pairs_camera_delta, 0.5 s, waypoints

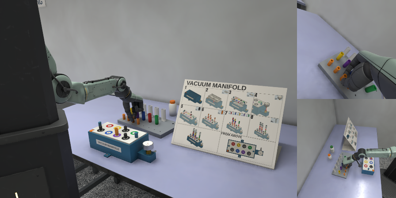R -80 97 1334, 10 93 37, 48 -37 80, 0, tips 19 42 148, 22 69 150, 8 52 85, -13 49 75. Base. Camera 545, -6 -95 -31

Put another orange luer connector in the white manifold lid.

position x=-2 y=-14 z=-6 grip=+1 thumb thumb_x=+1 thumb_y=+7 thumb_z=-1 index index_x=+1 index_y=-7 index_z=-2 middle middle_x=+0 middle_y=+0 middle_z=-7 ring ring_x=+0 ring_y=+1 ring_z=-6 | base forward=+0 left=+0 turn_left=+0.0
